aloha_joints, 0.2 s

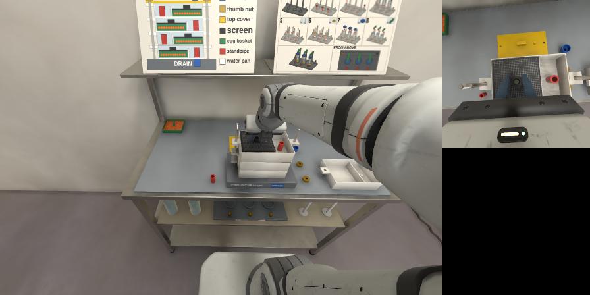R joints -7 -16 127 -4 39 8, 454 36 209, 50 1 -87, 2 -100 0, 25. Torso joints 386. Base. Head 1 43. Camera 6 152 572, 73 2 -68, 2 -100 0
[-0.115, -0.282, 2.222, -0.071, 0.680, 0.139, 0.23, 0.386, 0.000, 0.000, 0.000, 0.025, 0.752]

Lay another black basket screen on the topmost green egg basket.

[-0.116, -0.275, 2.251, -0.075, 0.644, 0.144, 0.01, 0.386, 0.000, 0.000, 0.000, 0.025, 0.752]
